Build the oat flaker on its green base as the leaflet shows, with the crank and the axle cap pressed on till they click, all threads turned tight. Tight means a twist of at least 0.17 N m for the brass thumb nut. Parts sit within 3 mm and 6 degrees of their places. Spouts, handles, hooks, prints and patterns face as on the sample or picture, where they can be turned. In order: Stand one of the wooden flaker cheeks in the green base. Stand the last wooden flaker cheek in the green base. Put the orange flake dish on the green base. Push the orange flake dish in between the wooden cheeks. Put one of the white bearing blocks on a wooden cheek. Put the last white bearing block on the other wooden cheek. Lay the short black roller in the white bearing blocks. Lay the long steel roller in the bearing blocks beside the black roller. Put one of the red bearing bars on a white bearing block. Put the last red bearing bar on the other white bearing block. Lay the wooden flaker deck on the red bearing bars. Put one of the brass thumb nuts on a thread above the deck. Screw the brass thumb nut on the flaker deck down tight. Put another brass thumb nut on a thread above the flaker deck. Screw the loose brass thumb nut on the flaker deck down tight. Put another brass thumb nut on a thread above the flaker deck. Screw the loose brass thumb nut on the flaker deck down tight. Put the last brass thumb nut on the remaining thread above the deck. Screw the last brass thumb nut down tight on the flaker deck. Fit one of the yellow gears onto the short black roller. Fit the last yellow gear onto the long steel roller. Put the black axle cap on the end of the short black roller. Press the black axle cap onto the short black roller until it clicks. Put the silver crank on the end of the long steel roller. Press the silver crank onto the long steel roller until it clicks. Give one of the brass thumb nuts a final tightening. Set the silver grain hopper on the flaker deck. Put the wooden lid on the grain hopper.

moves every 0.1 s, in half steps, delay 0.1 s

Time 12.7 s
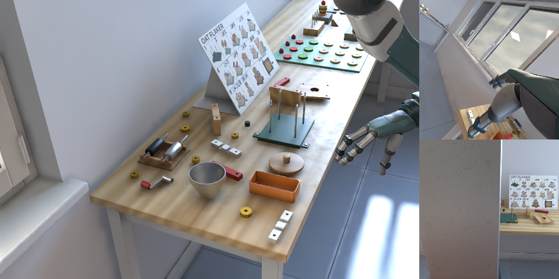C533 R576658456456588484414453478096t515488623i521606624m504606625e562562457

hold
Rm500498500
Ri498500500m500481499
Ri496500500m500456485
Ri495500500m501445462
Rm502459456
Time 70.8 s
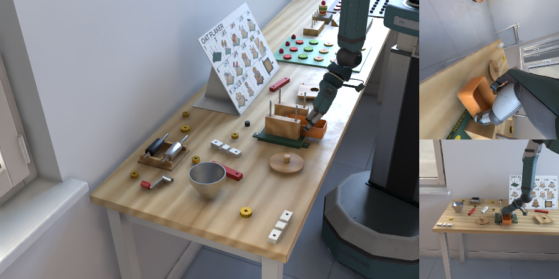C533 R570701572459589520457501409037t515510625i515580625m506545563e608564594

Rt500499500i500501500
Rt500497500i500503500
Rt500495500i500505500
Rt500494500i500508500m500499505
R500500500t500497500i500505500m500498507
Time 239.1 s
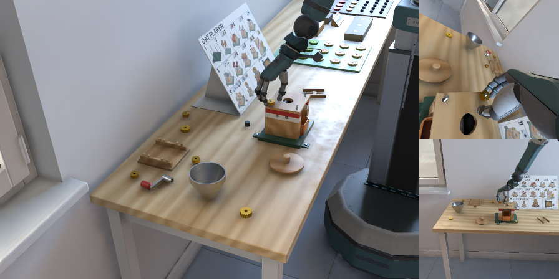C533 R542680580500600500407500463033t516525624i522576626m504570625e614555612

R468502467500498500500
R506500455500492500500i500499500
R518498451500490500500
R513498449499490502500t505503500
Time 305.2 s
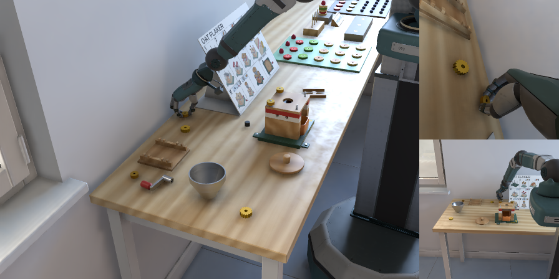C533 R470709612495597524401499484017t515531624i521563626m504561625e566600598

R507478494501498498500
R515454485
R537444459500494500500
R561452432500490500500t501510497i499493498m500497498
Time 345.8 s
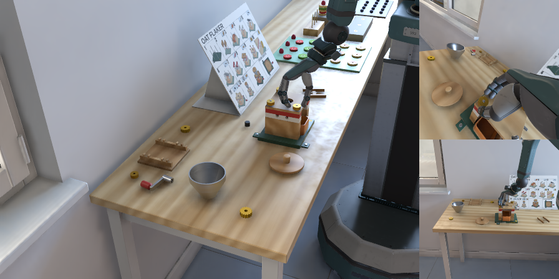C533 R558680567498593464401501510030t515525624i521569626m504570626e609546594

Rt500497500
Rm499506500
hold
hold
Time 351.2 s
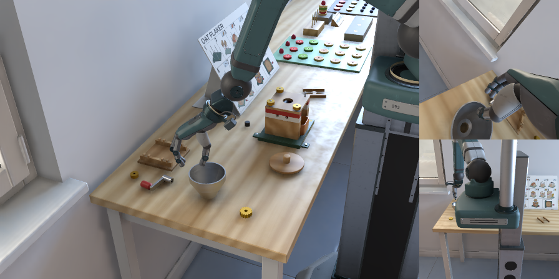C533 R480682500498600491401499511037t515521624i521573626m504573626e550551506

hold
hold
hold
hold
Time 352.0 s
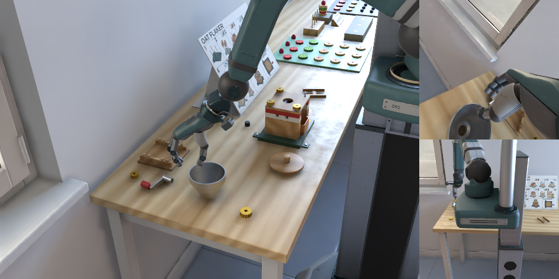C533 R478683501498600492401499512037t515521624i521573626m504573626e549552505

R419528544504502500500
R412530550504502500500
R411532551506502500500
R411534551506500500500
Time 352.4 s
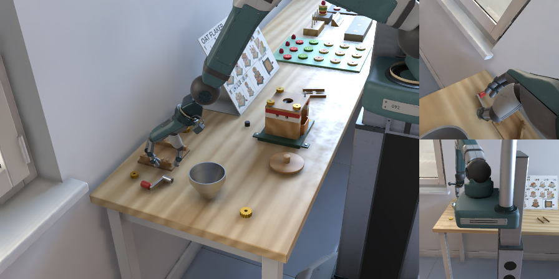C533 R460689511499600495401500513037t515521624i521573626m504573626e542563509

R413536552504500500500
R417536552504502500500
R425536549504500502500
R442530539504500502500
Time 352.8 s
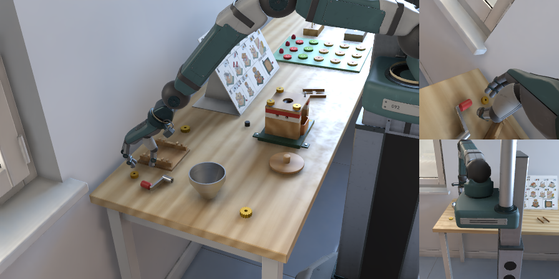C533 R442697521501600498401501514037t515521624i521573626m504573626e535581514

R462522528
R483512515
hold
R500500500
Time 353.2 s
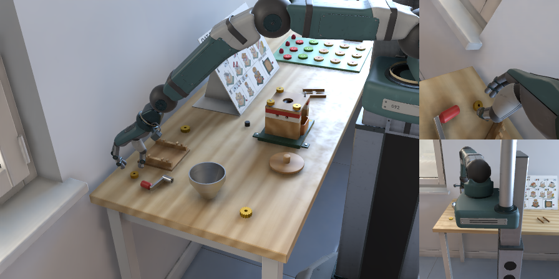C533 R435701526500600500401500514037t515521624i521573626m504573626e533594517

hold
R500502500
R501522503500500500500
R501540503
R502540501
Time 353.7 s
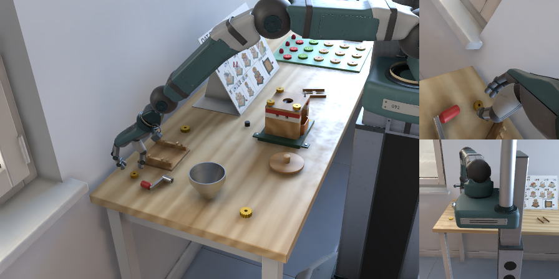C533 R435703527500600500401500514037t515521624i521573626m504573626e533595517

R502530501
R502516501
R500506500
hold
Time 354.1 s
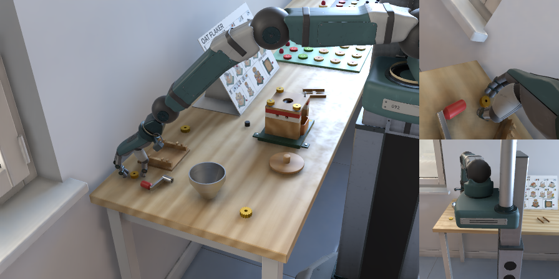C533 R435709527500600500401500514037t515521624i521573626m504573626e532601517

hold
Rt500504501i500494500m500494500
hold
Rt500505500i500494500m500494500
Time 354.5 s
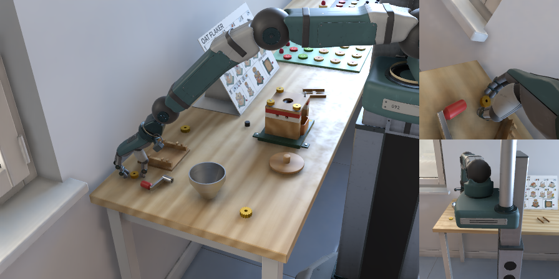C533 R435710527500600500401500514033t515523625i521570626m504570626e532601517

Rt500506500i500494500m500494500
Rt500506500i500494500m500494500
Rt500505500i500494500m500494500
Rt500501499i500498499m500494499
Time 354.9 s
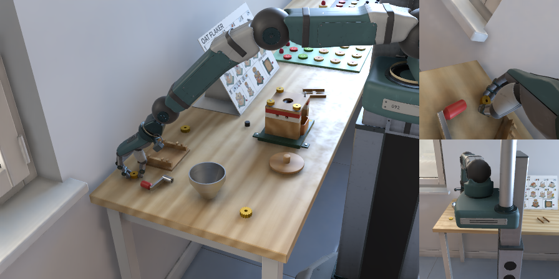C533 R435710527500600500401500514020t515528625i522564626m504563626e532601517

Rt500500499m500494499
Rt500506499i499496499m500499499
Rt501512498i499493499m500499499
Rt501514497i499492498
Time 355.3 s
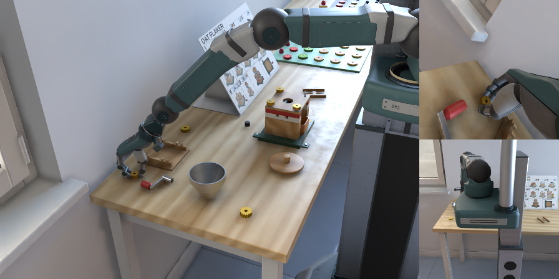C533 R435710527500600500401500514018t515528625i521562626m504560625e532601517

Rm501497499
Rt501511497
hold
hold
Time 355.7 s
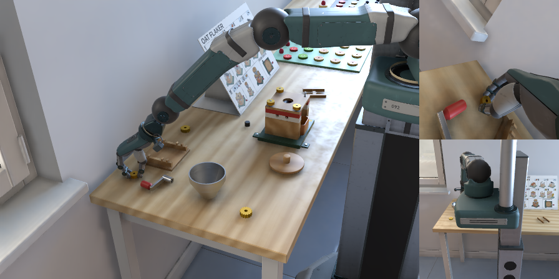C533 R435710527500600500401500514017t515530625i521562626m504561626e532601517

R504474495
R514450487500498500500
R540444463500494500500t501512496i500491497m500496498
R566454437500490500500
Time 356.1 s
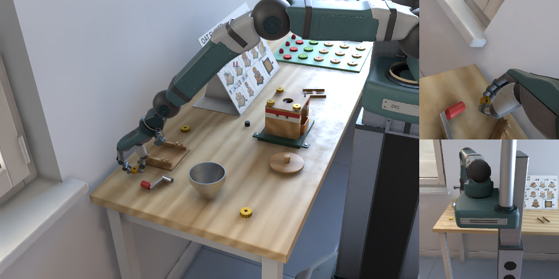C533 R438703525500600500401500513017t515530625i521562626m504561626e533595517

R576460423500488500500t501513496
R579462421501488498500t501515496i499490497m500496498
R579462421499488497500m500495498
R580462419499486497500
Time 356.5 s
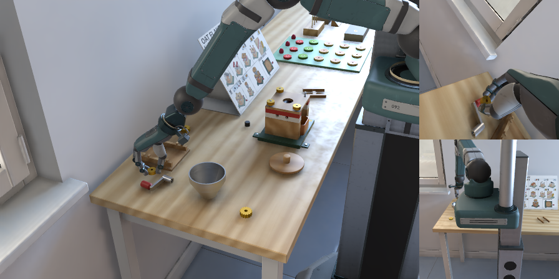C533 R454694509499600500400499504016t515530624i522562626m504560625e537575510

R580462419501486498500
R579462421501486498500
R578462418499484497500
R579462416498484499500
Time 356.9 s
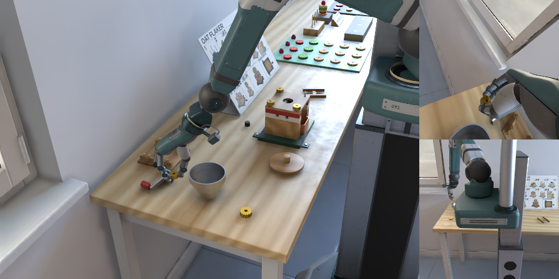C533 R471686492500600500400500494016t515530624i522562626m504560625e544560502

R577462415500482500500
R576462417501480498500
R579464416501480498500
R580464419499480497500
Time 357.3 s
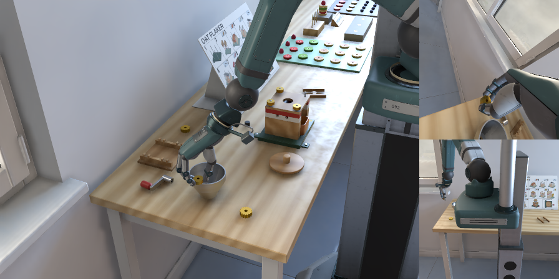C533 R487678475499600500402499480016t515530624i522562626m504560625e553548494

R584466425499480497500
R583468433498480499500
R567476448498484499500
R546484463499490497500
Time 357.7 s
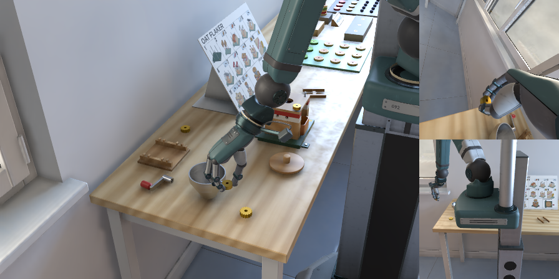C533 R504671461499600500406499466016t515530624i522562626m504560625e564539487

R525492478499494497500
hold
hold
hold
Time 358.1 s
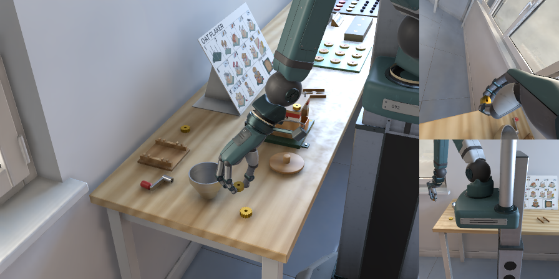C533 R509669457500600500407500463016t515530624i522562626m504560625e568536486

hold
B496500500
B489500500
B480500500
B472500499
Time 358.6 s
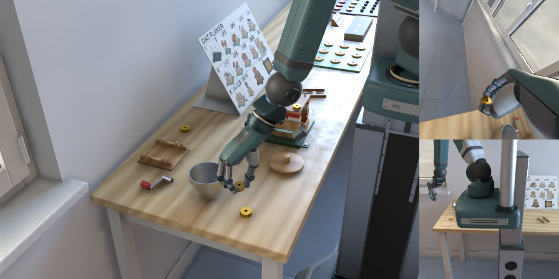C533 R509669459500600500407500463016t515530624i522562626m504560625e569537487

B465500499
B459500499
B452500499
B446500498
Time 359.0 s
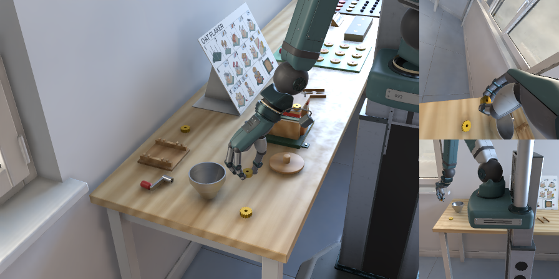C533 R517669475500600500407500463016t515530624i522562626m504560625e577537505

B441500498
B437500498
B434500498
B431500498
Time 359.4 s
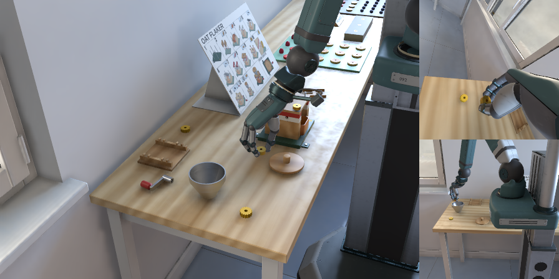C533 R526669495500600500407500463016t515530624i522562626m504560625e586537523

B429500498
B428500498
B428500498
B429500499
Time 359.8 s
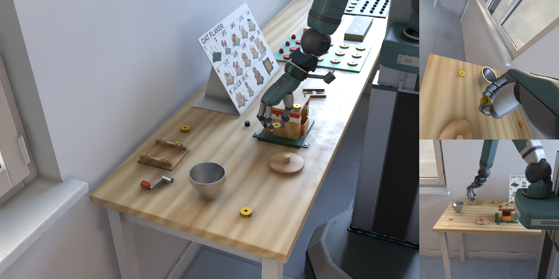C533 R539669524500600500407500464016t515530624i522562626m504560625e599537551

B431500499
B434500498
B439500498
B443500498
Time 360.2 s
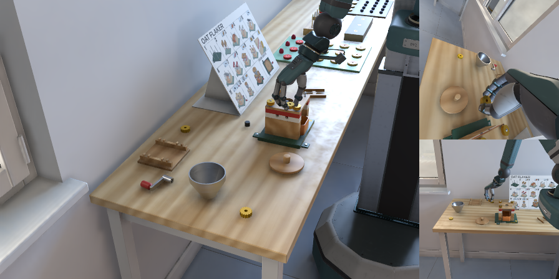C533 R552669551500600500407500464016t515530624i522562626m504560625e612537578

B448500499
B454500499
R500500500 B460500499
B467500499
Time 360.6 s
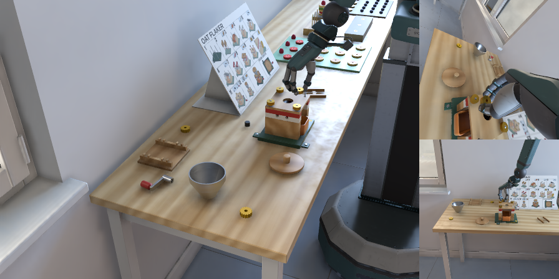C533 R562669572500600500406500465016t515530624i522562626m504560625e622537599

B475500499
B483500500
B491500500
hold
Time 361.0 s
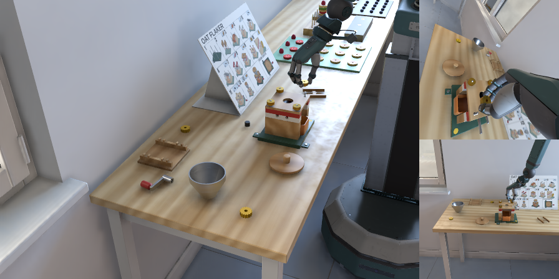C533 R567669583500600500406500465016t515530624i522562626m504560625e627537609

hold
hold
hold
hold
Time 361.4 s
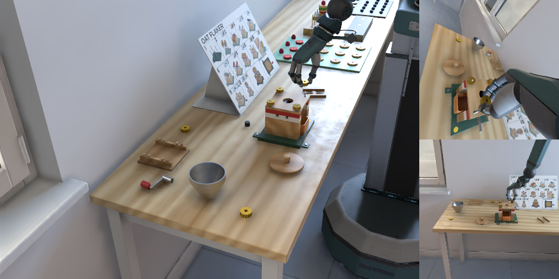C533 R567669583500600500406500465016t515530624i522562626m504560625e627537610

R504512506498504499500
R506526511496506500500
R507532514496508500500
R508530512496506500500
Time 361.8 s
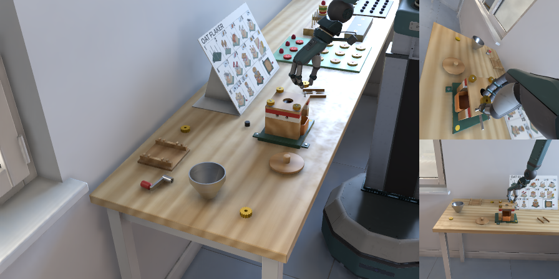C533 R568672584500600498406500467016t515530624i522562626m504560625e625538610

R505522509
R501516503500502500500
R500514500
R500514500
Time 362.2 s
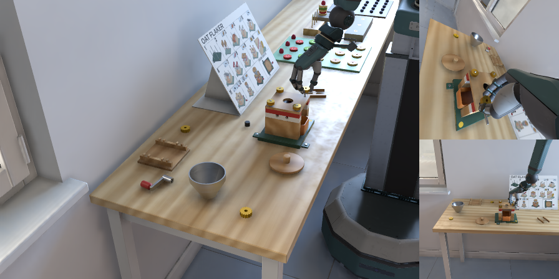C533 R569677586500600497405499470016t515530624i522562626m504560625e621541609

R500512500
R500510500
R500506500
hold
